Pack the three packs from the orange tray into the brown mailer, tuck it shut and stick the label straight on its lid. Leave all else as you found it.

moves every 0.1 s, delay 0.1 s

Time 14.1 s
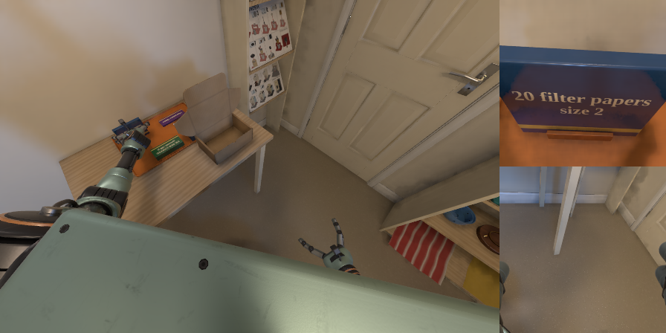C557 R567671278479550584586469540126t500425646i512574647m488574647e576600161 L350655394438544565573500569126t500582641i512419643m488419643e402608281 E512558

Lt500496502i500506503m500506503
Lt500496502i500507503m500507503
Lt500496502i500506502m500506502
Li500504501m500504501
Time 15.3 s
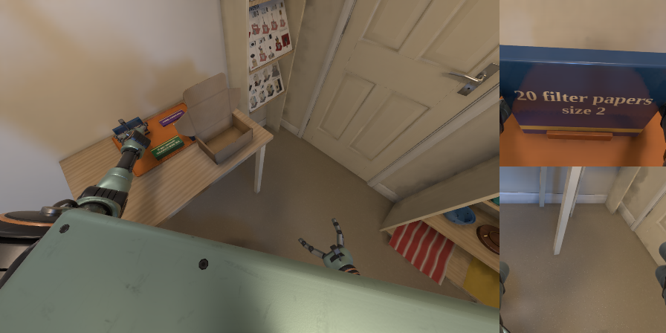C557 R567671278479550584586469540126t500425646i512574647m488574647e576600161 L350655394438544565573500569126t500575646i512430647m488430647e402608281 E512558

L500478499
L504471497498501502500m500508502
L510470494495503505500
L521475488490505510500
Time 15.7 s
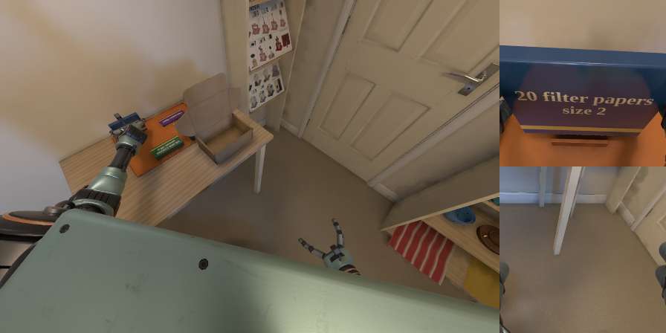C557 R567671278479550584586469540126t500425646i512574647m488574647e577600161 L351645393438544565574505567126t500575645i512431647m488431647e397607277 E512558

L532482482486507514500
L539484476483509517500
L542484472482511518500
L543484470481511517500
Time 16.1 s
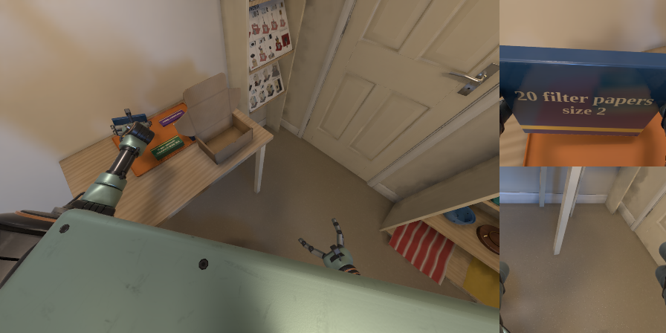C557 R567671278479550584586469540126t500425646i512574647m488574647e576600161 L367637384436545563577537552126t500575645i512431647m488431647e395610268 E512558

L542486469481511515500
L542488468481512514500
L541491467481513513500
L541494466480514512500
